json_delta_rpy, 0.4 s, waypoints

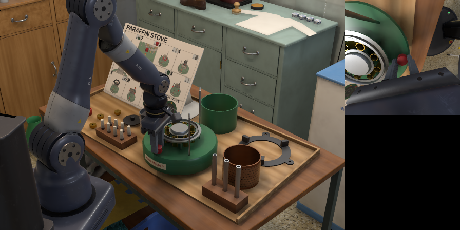R 362 -157 92, 0 0 -100, -99 12 0, 28. Base. Camera -803 -616 946, 81 28 -51, 32 -95 -2

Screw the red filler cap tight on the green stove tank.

{"arm": {"position": {"x": -0.4, "y": -1.1, "z": 0.6}, "rotation": {"roll": 0.1, "pitch": 0.0, "yaw": 6.3}, "grip": 0.39}}
